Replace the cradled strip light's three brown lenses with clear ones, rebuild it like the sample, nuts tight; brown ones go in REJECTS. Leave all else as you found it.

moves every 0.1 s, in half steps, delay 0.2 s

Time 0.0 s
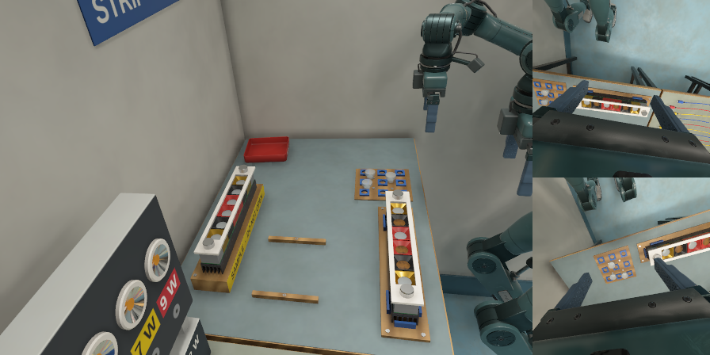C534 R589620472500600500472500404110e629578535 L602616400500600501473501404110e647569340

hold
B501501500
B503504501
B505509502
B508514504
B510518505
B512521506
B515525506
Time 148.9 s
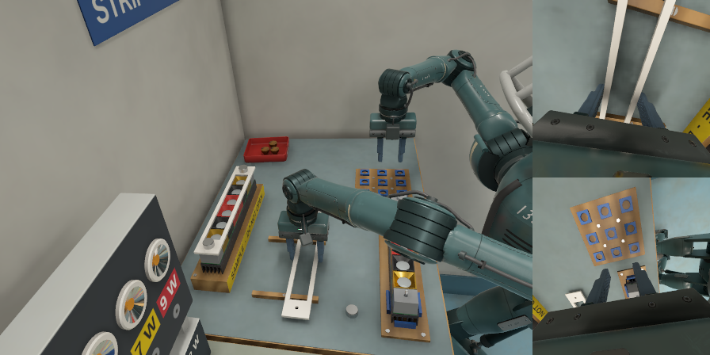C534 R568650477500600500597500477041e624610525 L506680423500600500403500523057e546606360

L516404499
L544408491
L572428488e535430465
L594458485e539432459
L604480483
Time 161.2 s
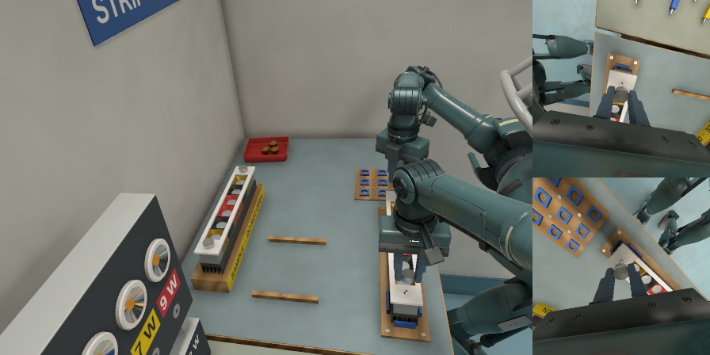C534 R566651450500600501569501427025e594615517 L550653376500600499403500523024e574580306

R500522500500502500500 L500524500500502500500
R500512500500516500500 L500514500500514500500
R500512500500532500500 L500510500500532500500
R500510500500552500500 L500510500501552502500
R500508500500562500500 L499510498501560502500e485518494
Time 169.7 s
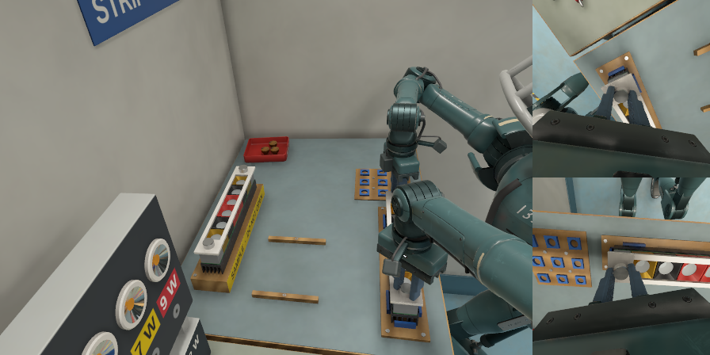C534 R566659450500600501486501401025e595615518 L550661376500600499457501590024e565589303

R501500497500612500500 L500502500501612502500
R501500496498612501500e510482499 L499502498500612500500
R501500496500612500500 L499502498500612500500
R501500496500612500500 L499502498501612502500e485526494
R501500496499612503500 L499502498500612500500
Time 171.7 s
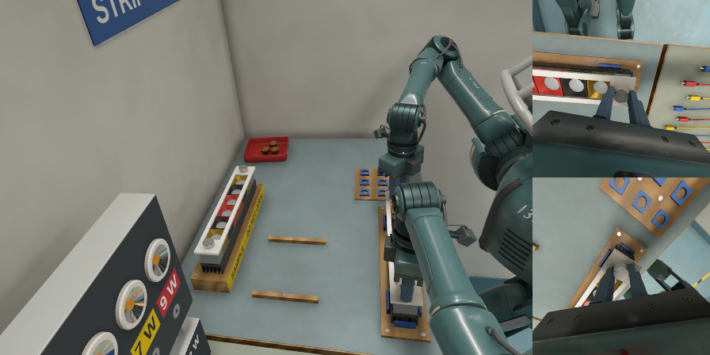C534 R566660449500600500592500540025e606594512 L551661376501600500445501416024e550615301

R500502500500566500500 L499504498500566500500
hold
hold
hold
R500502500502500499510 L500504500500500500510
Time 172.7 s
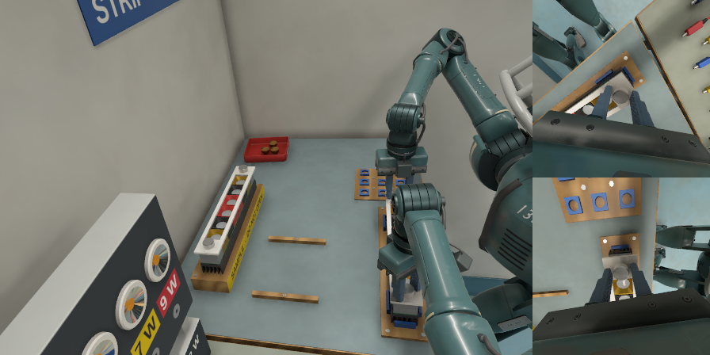C534 R566660449500600500600500491033e607590510 L551661376501600500412501453032e549618301

R500500500500400500500 L500500500500400500500e509478497
R500500500500390500500 L500500500500390500500
R500500500500388500500e491522511 L500498500500388500500
R500500500500388500500 L500500500500388500500
R500500500499388498500 L500500500500388500500e510476499
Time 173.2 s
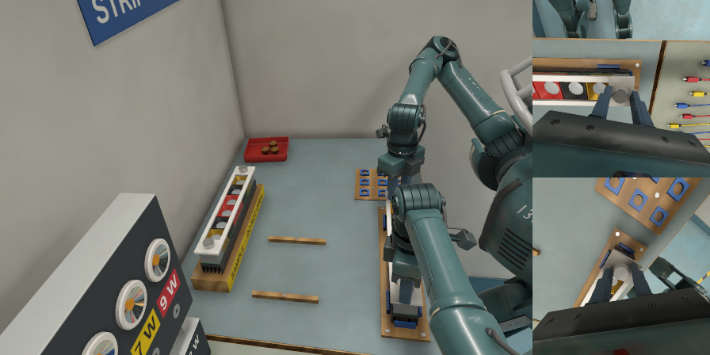C534 R566660449500600500572500569033e605597513 L551661376500600500478500403032e551614300

R500500500499388498500 L500500500500388500500
R500500500500388500500 L500500500500388500500
R500500500500390500500e492520507 L500500500500388500500e512478498
R500500500500390500500 L500498500500388500500
R500500500500388500500 L500498500500388500500
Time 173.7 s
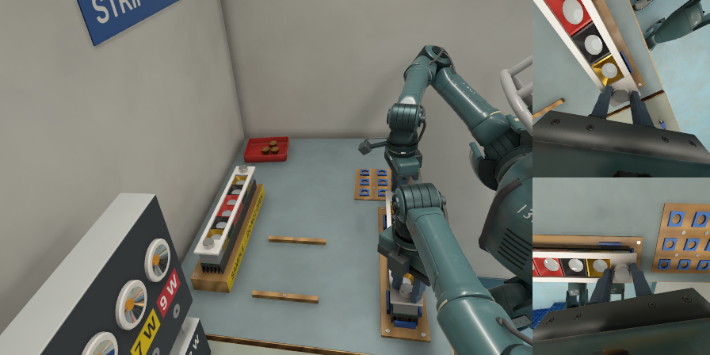C534 R566660449500600500477500597033e601603515 L550662376500600500573500432032e554608300

R500502500499388498500e491516505 L500500500500388500500e513476500
R500500500499388498500 L500500500500388500500
R499500498500388500500 L500500500500390500500e515474501
R500500500500388500500 L500500500502390499500
R500500500500388500500e492516503 L500500500502388499500
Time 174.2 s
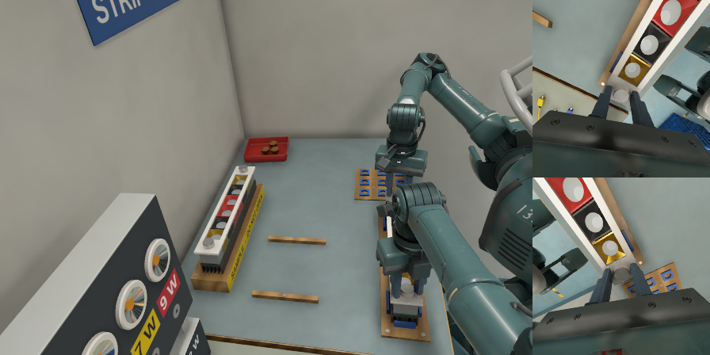C534 R566660449500600500404500529033e599608517 L550661376500600500596500528032e557602300

R500500500500388500500 L500498500500388500500
R500500500500388500500 L500500500500388500500e517468507
R500500500499388498500 L500500500500388500500
R500500500499388498500e492514501 L500500500499388498500
R498502501500388500500 L501500502499388498500
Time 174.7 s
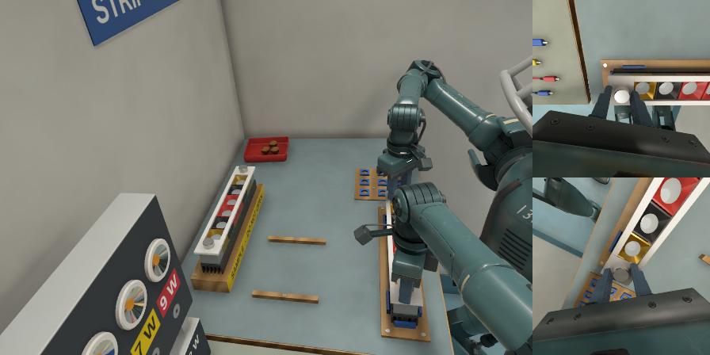C534 R566660449500600500427500432033e596613517 L550661376499600500524500597032e562594301

R498500501500390500500 L500498500500388500500e522468509
R500500500500390500500 L500498500500388500500
R500500500500388500500e494512500 L500500500500388500500
R500500500500388500500 L501500502502390499500
R500500500500412500500 L500500500502414499500
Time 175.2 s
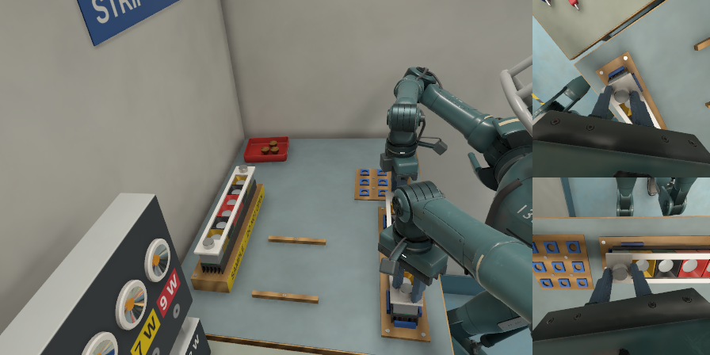C534 R566660449500600500521500402033e594617518 L550661376500600500428500570032e567586304

R500500500500456500500 L500500500499458498500
L500500500
L500500500500500500500
R500500500500502500481 L500500500500500500481
hold
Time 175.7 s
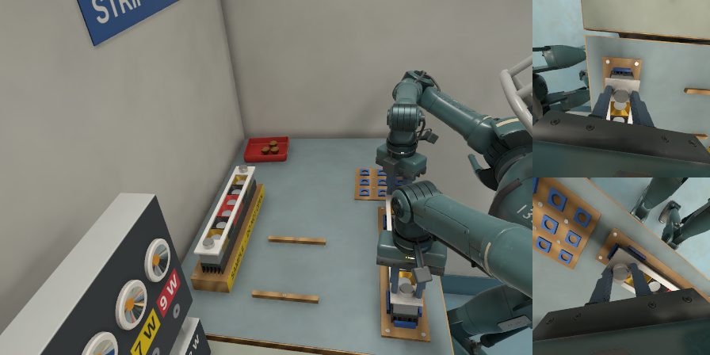C534 R566660449500600500558500418033e594619518 L550661376500600500407501537032e569583306

hold
hold
hold
hold
R502500499500524500500 L500500500501526502500e499504498
R502500499500568500500e506486498 L500500500501570502500
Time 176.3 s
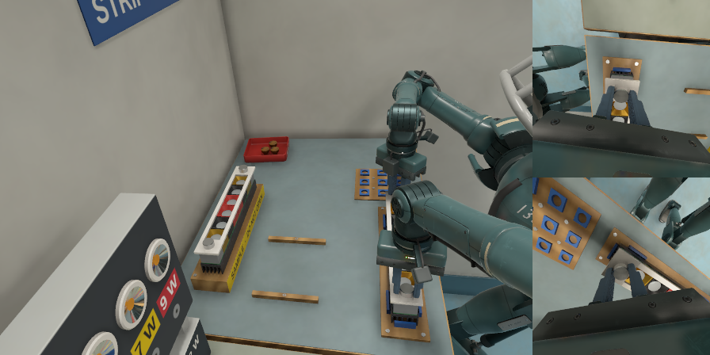C534 R566660449500600500557500418025e594619518 L550661376500600500407501537024e569583306

R502500499500600500500 L500502500501600502500
R499500498500610500500 L500502500501610502500
R499502498500612500500e508482497 L499502498501612502500
R501502497500612500500 L499502498501612502500e482530489
R501502497500612500500 L499502498501612502500
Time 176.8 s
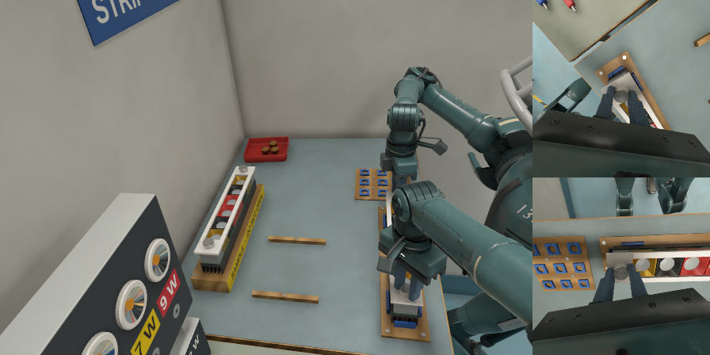C534 R566660450500600500476500403025e596615518 L550661376500600499467500594024e564591303

R501502497500612500500 L501502497500612500500
R501502496500612500500e507482496 L501502497500612500500e485528493
R501502496500612500500 L501502497500610500500
R501502496500612500500 L501502497500612500500
R499502496500612500500e507480496 L501502497500612500500e485524494
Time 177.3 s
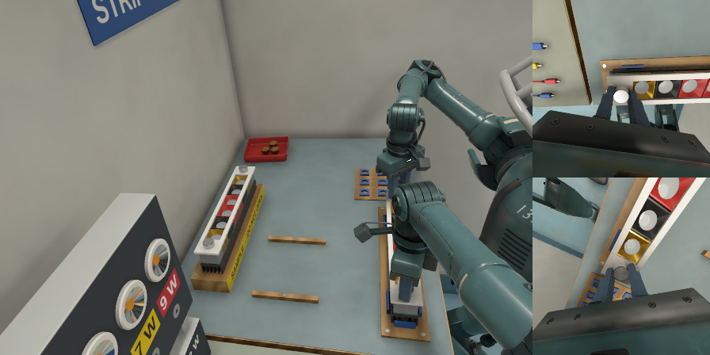C534 R566660450500600500404500471025e598611517 L550661376500600500564500577024e559598301

R499502496500612500500 L501502497500612500500
R498502494500612500500 L501502497500612500500
R498502494500612500500e508480493 L501502497500612500500e489524498
R498502494501612502500 L501504497500612500500
R499502496501612502500 L501504497500612500500
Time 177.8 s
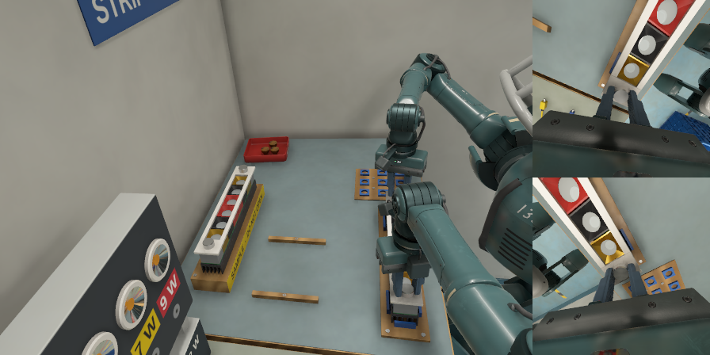C534 R567660450501600500427501568025e600606516 L551661376500600500599500483024e555605300

R497502497501612502500e508478493 L501504497500612500500e491520499
R497502497501612502500 L501504497501612502500
R497502497501612502500 L501504497501612502500
R497502497501612502500e509474490 L501504497500612500500e490522501
R497502499501612502500 L501504497500612500500
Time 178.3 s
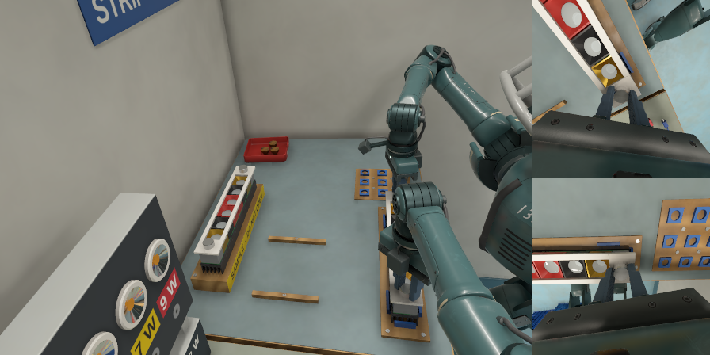C534 R566660450500600499522500598025e603601515 L551661377500600500536500407024e552611300

R497502499503612501500 L501504497500612500500
R497502499503610501500e512472485 L501504497498612501500e492520503
R497502499501612502500 L501504497498614501500
R500502500500612500500 L501504497497614499500e491518505
R500502500500586500500 L501504497497588499500
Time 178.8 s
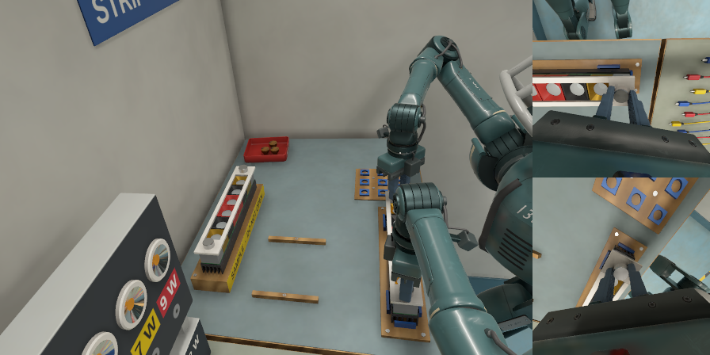C534 R566660449500600500595500530025e606594512 L551661377500600501437500422024e550617301

R500502500500542500500 L501504497498542501500
R500502500500512500500
hold
hold
R500502500500500500510 L501504497498500501510
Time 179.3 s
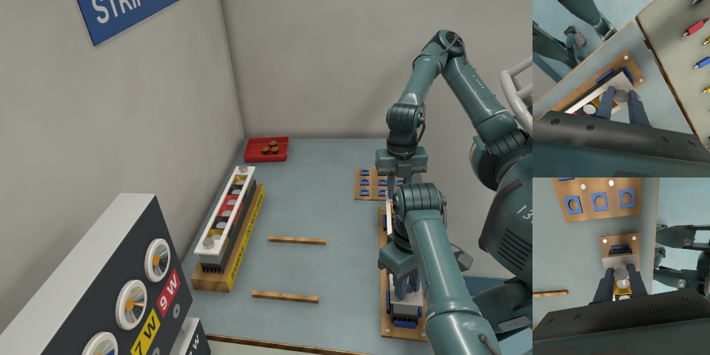C534 R566660449500600500600500491025e607591510 L551661377500600501412500453024e549619301

R500502500500498500508 L501504497498500501508
hold
hold
R500500500500476500500 L501500502500476500500
R500500500500432500500e494510506 L500500500500432500500
R500500500500400500500 L500500500500398500500
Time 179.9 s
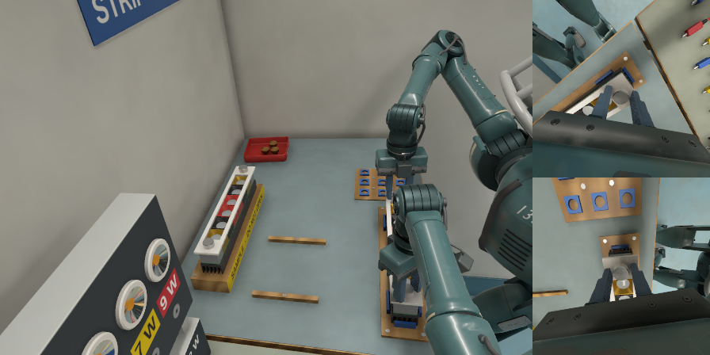C534 R566660449500600500600500493033e607592511 L551662376500600500413500451032e549618301

R500500500500388500500 L500500500500388500500e511476494
R500500500500388500500 L500500500500388500500
R500500500500388500500 L500498500500388500500
R500500500500388500500e488520508 L500500500502388499500e512478498
R500500500500388500500 L498500501502388499500
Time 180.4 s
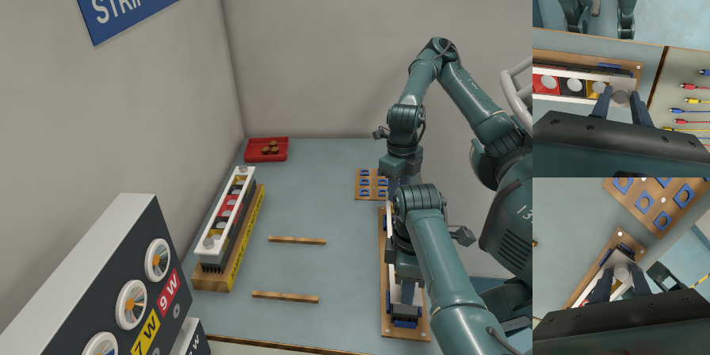C534 R566660449500600500565500576033e604599514 L551662376500600500488500401032e551613300

R500500500500388500500 L500500500500388500500
R500502500499388498500e489520506 L500500500500388500500e511478501
R500500500499390498500 L500500500500388500500
R500500500500390500500 L500500500500388500500
R498500501500388500500e491518505 L500500500500388500500e513476502
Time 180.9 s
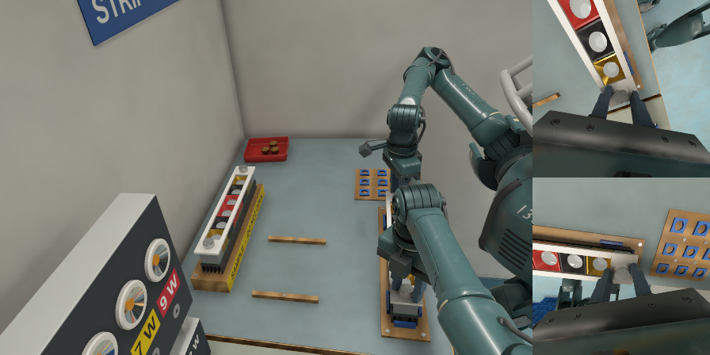C534 R566660449500600500467500594033e601604516 L551662376500600500580500440032e554607300

R500500500500388500500 L500498500500388500500
R502500499500388500500 L500498500500390500500
R500502500500388500500e492516503 L498500501500390500500e513474502
R498500501500388500500 L500500500500388500500
R500500500499388498500 L500500500500388500500
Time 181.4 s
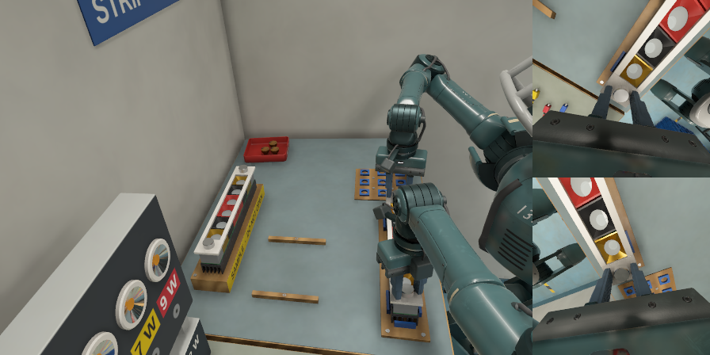C534 R566660449500600500402500519033e598609517 L551662376500600500593500538032e558601300

R500500500499388498500e492516503 L500500500500388500500e516472505
R500500500500388500500 L500500500502388499500
R500500500500388500500 L500500500502388499500
R500500500500388500500e492514501 L500500500499388498500e518468511
R500500500500390500500 L500500500499388498500
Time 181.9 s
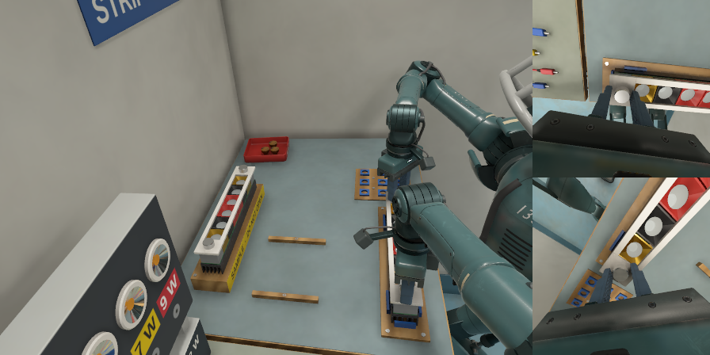C534 R566660449500600500434500425033e596614518 L551662376500600500514500599032e562594301

R500500500500388500500 L501498502500388500500
R500502500500388500500e494514500 L500500500500388500500
R500500500500388500500 L498500501500388500500
R500500500500414500500 L500500500500414500500e522472514
R500500500500458500500 L500498500500458500500
